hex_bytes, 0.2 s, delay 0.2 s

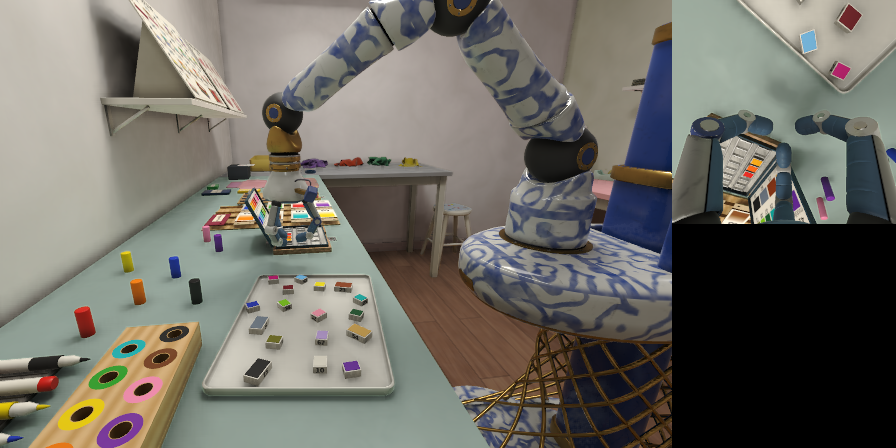R -99 225 625, 0 100 0, -99 0 -13, 28, tips 0 -22 133, 19 11 133, -19 11 133. Base. Camera 277, 0 29 96, 100 0 0

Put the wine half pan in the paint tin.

9EC7F28508158147D1CE1800800800800800800800800800800800800
